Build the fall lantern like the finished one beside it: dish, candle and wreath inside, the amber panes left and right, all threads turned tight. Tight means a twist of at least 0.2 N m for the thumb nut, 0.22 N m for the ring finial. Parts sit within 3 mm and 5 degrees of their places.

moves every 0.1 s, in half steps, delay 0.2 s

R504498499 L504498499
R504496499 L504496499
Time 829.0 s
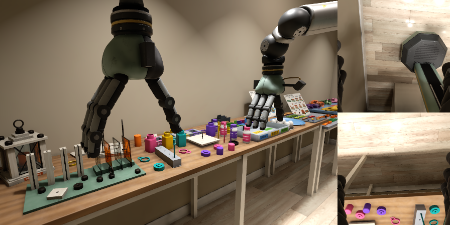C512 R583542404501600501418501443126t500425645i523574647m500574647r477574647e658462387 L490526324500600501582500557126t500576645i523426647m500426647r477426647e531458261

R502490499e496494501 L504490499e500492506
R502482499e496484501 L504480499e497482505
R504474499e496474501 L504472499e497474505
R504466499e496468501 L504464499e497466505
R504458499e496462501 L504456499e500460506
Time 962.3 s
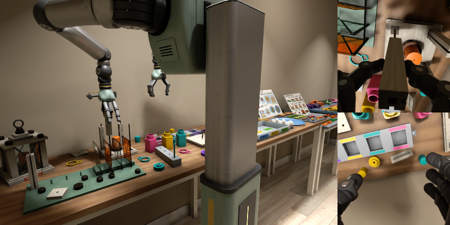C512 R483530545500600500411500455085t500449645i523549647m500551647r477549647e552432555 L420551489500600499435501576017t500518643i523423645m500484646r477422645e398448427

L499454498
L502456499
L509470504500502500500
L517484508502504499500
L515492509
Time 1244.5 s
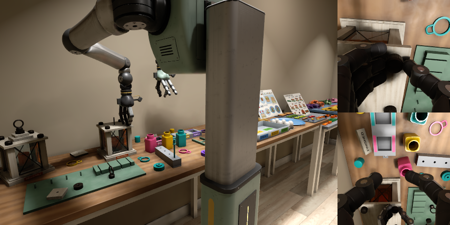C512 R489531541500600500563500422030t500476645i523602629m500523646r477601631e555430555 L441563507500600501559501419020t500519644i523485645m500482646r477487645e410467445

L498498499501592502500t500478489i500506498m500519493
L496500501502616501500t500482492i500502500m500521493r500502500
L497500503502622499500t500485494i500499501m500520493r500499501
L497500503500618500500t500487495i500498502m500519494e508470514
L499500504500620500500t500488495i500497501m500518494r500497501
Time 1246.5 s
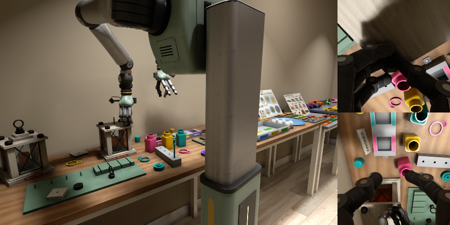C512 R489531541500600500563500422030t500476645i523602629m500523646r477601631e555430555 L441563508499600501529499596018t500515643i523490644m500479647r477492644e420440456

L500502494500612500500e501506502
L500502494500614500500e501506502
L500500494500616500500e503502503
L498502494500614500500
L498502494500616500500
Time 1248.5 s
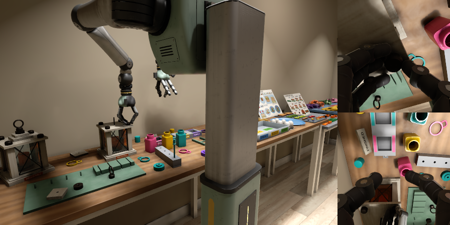C512 R488531541500600500563500422030t500476645i523602629m500523646r477601631e555430555 L441563507500600501595500531028t500521644i523486644m500476647r477487644e416446453

L503498497500382500500t500501500i500497501r500496501
L501498498501380502500t500501501i500495502r500493502
L499500496501382502500i500494502r500493502
L499500496500382500500t500501501i500495502r500494502e495524495
L501500498500382500500
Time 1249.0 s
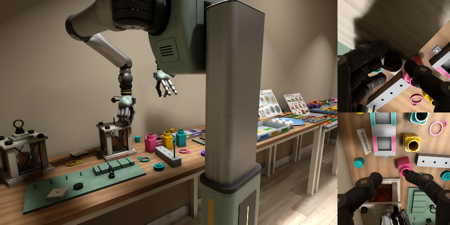C512 R489531541500600500563500422030t500476645i523602629m500523646r477601631e555430555 L441563507499600501514499599029t500524644i523481645m500477647r477481645e412456449

L501498498500382500500i500498501
L501498498500382500500e496532493
L499498498500382500500i500499500
L501500498500380500500
L501500496501380502500e502510501
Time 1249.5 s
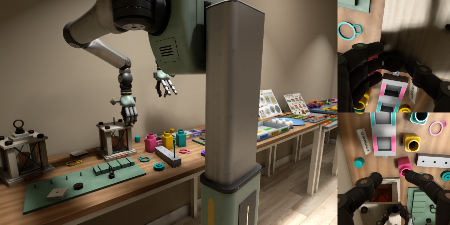C512 R488531541500600500563500422030t500476645i523602629m500523646r477601631e555430555 L441563508500600501418499558030t500524645i523478647m500477647r477478647e411463447

L501498496501382502500e503502503
L501496498502382499500e501502502
L501500498500380500500e503496503
L499498498500382500500e503500503
L499498498500380500500e503498503
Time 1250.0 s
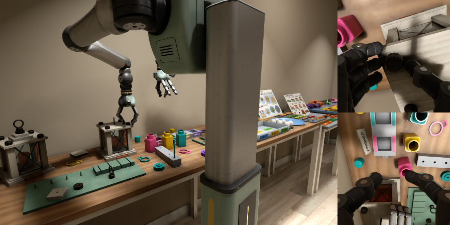C512 R489531541500600500563500422030t500476645i523602629m500523646r477601631e555430555 L441563507499600501412500453030t500524645i523477646m500477647r477478647e410464446

L501500496500382500500e499502498
L501498498502382499500e501500502
L501498496500380500500e499502498
L499498498500382500500e503498503
L501502496500390500500
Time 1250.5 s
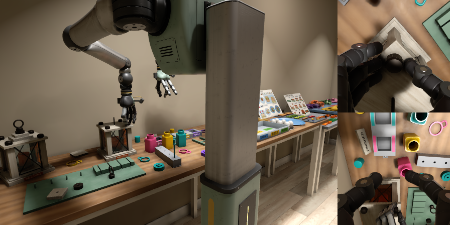C512 R488531541500600500563500422030t500476645i523602629m500523646r477601631e555430555 L441563507499600501502501400030t500524645i523477646m500477647r477478647e410464446

L499498498500428500500
hold
L499498498
hold
hold
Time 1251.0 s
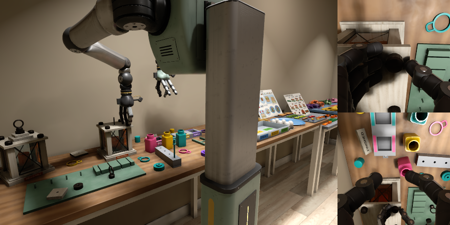C512 R488531541500600500563500422030t500476645i523602629m500523646r477601631e555430555 L441563507500600500553500415030t500524645i523477646m500477647r477478647e410466446

hold
L499498496
L498500494
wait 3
Lt500497500i500503500m500503500r500503500
Lt500495500i500505500m500505500r500505500
Lm500505500
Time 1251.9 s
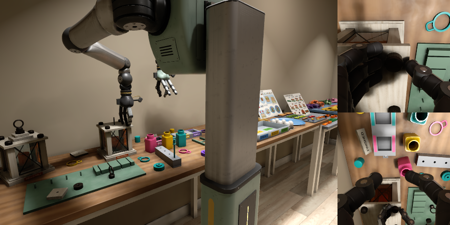C512 R488531541500600500563500422030t500476645i523602629m500523646r477601631e555430555 L441563507500600500553501415029t500524645i523478646m500477647r477478647e410466446

Lt500495500i500505500m500505500r500505500
Lt500499500i500499500m500501500r500501500
Lt500488496i500505498m500506498r500505498
Lt500478490i500510496m500512496r500510496
Lt500474487i500513495m500515494r500512495
L499498498502524499500t500478489i500509497r500508497e501490504
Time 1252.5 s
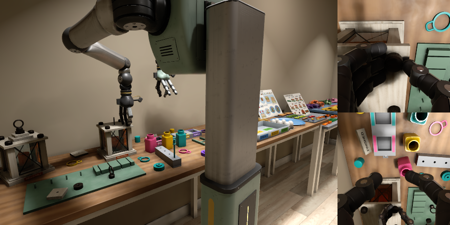C512 R488531540500600500563500422030t500476645i523602629m500523646r477601631e555430555 L441563507500600500553500415021t500519645i523484646m500481647r477485646e410466446

L500498500502572499500t500480491i500505499m500517494r500505499
L499498502502606501500t500484493i500501500r500501500
L501498502500616500500t500487495i500499501r500499501e507470513
L501498504500620500500t500489496i500498501m500516495r500498501
Re498502501 L503498503500620500500t500491497i500497502m500515496r500497502e510466516
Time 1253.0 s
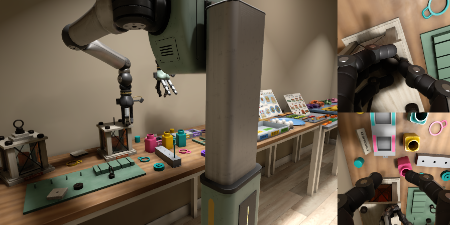C512 R488531540500600500563500422030t500476645i523602629m500523646r477601631e555430555 L440563506499600501500501400018t500514643i523494642m500478647r477495642e410461447

L504498501502618499500t500492497i500497501m500515495r500497501
L504500499500620500500t500492497i500497501m500514496r500497501e512466515
L504500499500620500500t500493498i500497501m500511497
L504500499500620500500t500494498r500498501
L503500497499618498500t500494498i500498501m500513496r500498501e516468514
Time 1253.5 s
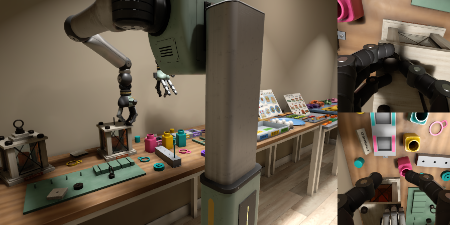C512 R488531541500600500563500422030t500476645i523602629m500523646r477601631e555430555 L440563507499600501411499455019t500515644i523491644m500479647r477491644e413452450

L503500497499618498500t500494498m500512496
L503500495500620500500t500495498
L503500495500618500500i500499500e526466520
L501500496500620500500r500499500e521474515
L500500494500618500500t500493498e510490508
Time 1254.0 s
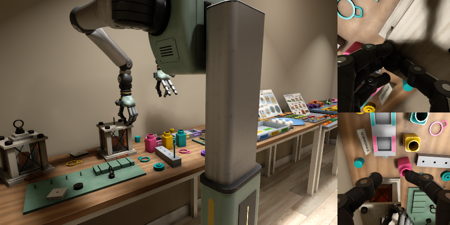C512 R489531541500600500563500422030t500476645i523602629m500523646r477601631e555430555 L441563508499600501419499558020t500517644i523489645m500479647r477489645e418443454

L500500494500616500500r500500499e505500505
L498500494500616500500t500491497i500501500m500512496r500501500e503504503
L498500494500616500500e503504503
L498500494500618500500t500490497i500502500m500513496r500502500e503502503
L498500494501618502500e501504502
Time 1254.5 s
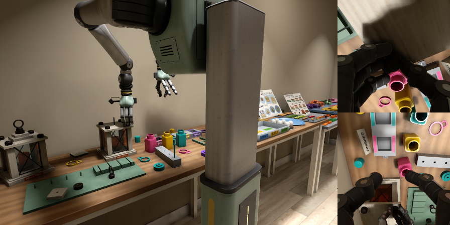C512 R489531541500600500563500422030t500476645i523602629m500523646r477601631e555430555 L441563508500600501514499599019t500517644i523488645m500480647r477489645e420441455

L499500496501618502500t500491497m500512496r500501500e503502503
L499500496500616500500t500492497i500499500r500499500e505500505
L497500497500616500500t500494498m500510497e501506502
L497500497501618502500t500495498i500498500r500498500
L497500497501618502500m500511497
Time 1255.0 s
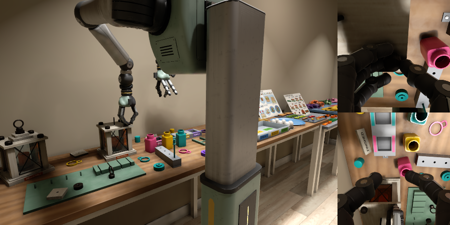C512 R489531540500600500563500422030t500476645i523602629m500523646r477601631e555430555 L441563507500600501594500533019t500517644i523490645m500480647r477490645e420440455

L497500497500590500500t500494498
L499500498500546500500t500492497i500501500m500511496r500501500
Lt500490497m500512496
Lr500502500
Li500501500
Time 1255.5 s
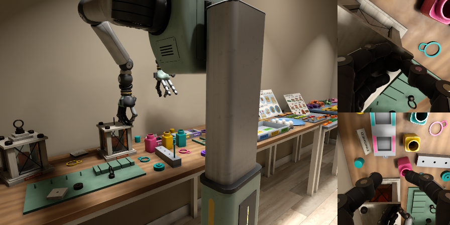C512 R489531541500600500563500422030t500476645i523602629m500523646r477601631e555430555 L441563507500600501592501460019t500517644i523488645m500480647r477489645e423436457

L498500499500502500500t500495498m500506498r500501500
L498500499500504500500t500501500i500499500m500501500r500499500
L498500499501506502500m500499500r500498500
L498500499501508502500t500501500i500498500
L498498499500480500500i500498500m500499500r500497500e488512493
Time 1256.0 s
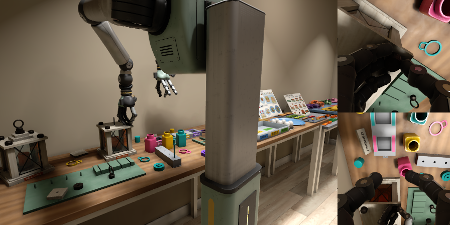C512 R489531540500600500563500422030t500476645i523602629m500523646r477601631e555430555 L441563507500600500591500458021t500518645i523489645m500480647r477490645e424436457

L499498498502430499500t500501500i500498500m500498500e463542479
L499498498502394499500t500505500i500494501m500495500r500494501
L497498497500382500500t500506500i500492501m500497500r500492501
L499498498500382500500t500506499i500492501m500499499r500492501
L503500497500382500500t500503500i500494501r500493501
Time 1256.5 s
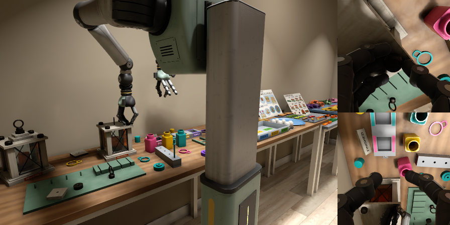C512 R488531541500600500563500422030t500476645i523602629m500523646r477601631e555430555 L441563507500600501599500510027t500522645i523485645m500477647r477486645e417444453

L503498497500382500500t500501500
L501498498500382500500t500499501
L499500496500380500500t500499500i500499500
L499500496500380500500t500499500i500499500
L501498498500380500500e497520497
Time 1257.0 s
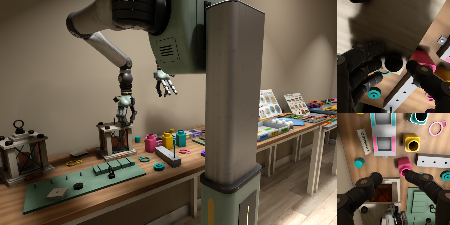C512 R489531541500600500563500422030t500476645i523602629m500523646r477601631e555430555 L441563507500600501536499593031t500525645i523478646m500477646r477478646e412454449

L501498498500380500500
L501498498500380500500
L501498498500382500500
L501500496500382500500e499528496
L499500496500380500500
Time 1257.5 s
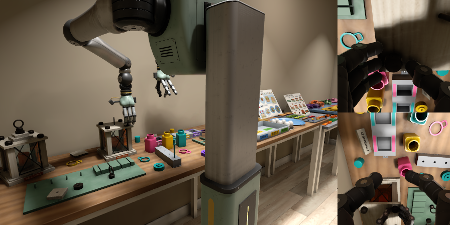C512 R489531541500600500563500422030t500476645i523602629m500523646r477601631e555431555 L441563507500600501432499574031t500525645i523477646m500477646r477478646e410462447

L499498498500380500500e502518499
L501498498500382500500e503502503
L501498498500382500500e503500505
L501500498500382500500e503498505
L501498498500382500500e503506503
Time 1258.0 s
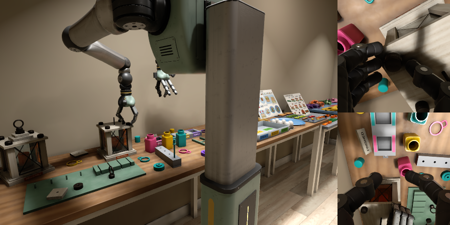C512 R488531541500600500563500422030t500476645i523602629m500523646r477601631e555430555 L441563507499600501404500472031t500525645i523477646m500477646r477478646e410465446

L501498496500380500500e503500503
L499498496500380500500e499500498
L499498498502382499500e501494504
L501500496500380500500
L501498498500380500500
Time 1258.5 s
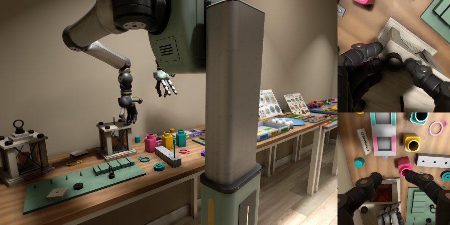C512 R488531541500600500563500422030t500476645i523602629m500523646r477601631e555430555 L441563507500600501471500404031t500525645i523477646m500477646r477478646e410465446

L501502496500408500500e501522498
L499500496500454500500
hold
hold
Lt500498500i500501500m500501500r500501500
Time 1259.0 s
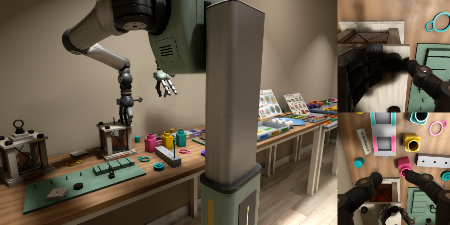C512 R488531541500600500563500422030t500476645i523602629m500523646r477601631e555430555 L441563507500600501554501416031t500525645i523477646m500477646r477478646e410468445

Lt500495500i500504500m500504500r500504500
hold
Lt500495500i500504500m500504500r500504500
Lt500495500i500504500m500504500r500504500
Lt500500501i500504500m500505500r500504500
Lt500489496i500504499m500506499r500504499
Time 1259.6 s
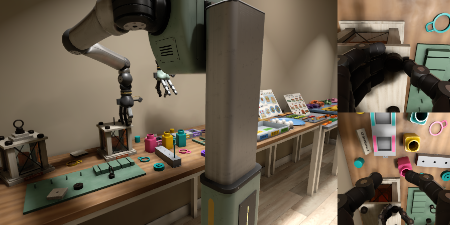C512 R488531541500600500563500422030t500476645i523602629m500523646r477601631e555430555 L441563507500600501554501416023t500521645i523481646m500480647r477481646e410468445

Lt500478490i500509497m500511496r500509497
L501498498500508500500t500473486i500511495m500513494r500510495
L501498498502548501500t500479490i500507497m500513495r500507497e503468510
L500498500502592501500t500482492i500504499m500517494r500504499
L497498503500612500500t500486495r500500501e508462514
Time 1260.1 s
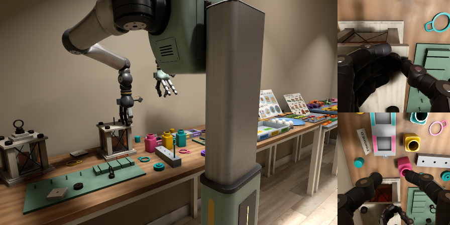C512 R489531540500600500563500422030t500476645i523602629m500523646r477601631e555430555 L441563507500600500548500412018t500515643i523492643m500479647r477491643e410465446

L499500502500618500500t500488495i500500501
L501498502500620500500t500489496i500499501m500518495r500499501
L501500502500620500500t500490496i500498501m500514496r500498501
L502500501500620500500t500492497i500497501m500513496
L502500501500620500500t500493498i500497501m500511497r500497501
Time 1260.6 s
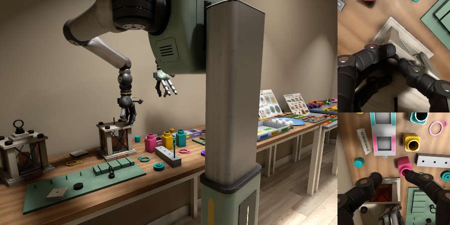C512 R488531540500600500563500422030t500476645i523602629m500523646r477601631e555430555 L440563507499600501450500414018t500515643i523493643m500479647r477492643e412457449

L504500499499620498500t500494498i500497501r500497501e514468515
L504500499499620498500t500494498m500513496
L504500499500620500500t500494498i500498501r500498501
L503500497500618500500t500495498m500512496e521466517
L503500497500618500500t500494498
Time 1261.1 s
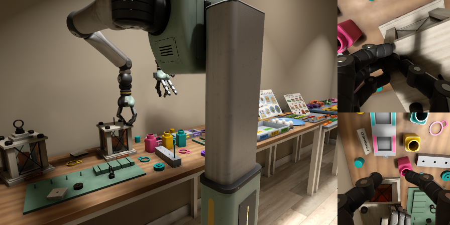C512 R488531541500600500563500422030t500476645i523602629m500523646r477601631e555430555 L440563508499600501400499507019t500516644i523489645m500479647r477489645e415448452

L503500497500618500500
L503500495500618500500
L501500496500618500500e510490508
L501500496498618501500e501504502
L500500494498618501500e498508501
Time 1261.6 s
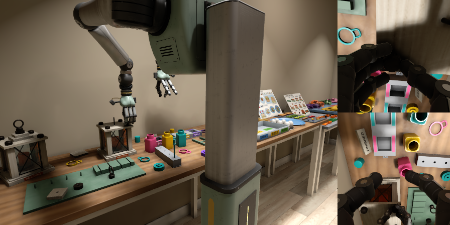C512 R489531541500600500563500422030t500476645i523602629m500523646r477601631e555430555 L441563508499600501460498592019t500517644i523489645m500480647r477488645e420441455

L500502494500616500500e501504502
L498500494500618500500e503504503
L498500494500620500500e503504503
L498500494500618500500e503504503
L498500494500616500500e501506502
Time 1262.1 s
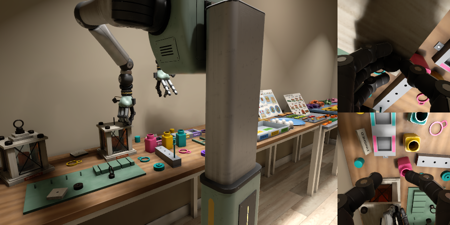C512 R489531541500600500563500422030t500476645i523602629m500523646r477601631e555430555 L441563508499600501563500577019t500517644i523489645m500480647r477488645e420441455

L499500496500620500500e505500505
L497500497500616500500e508498506
L497500497501608502500
L497500497501568502500
L498500499500528500500
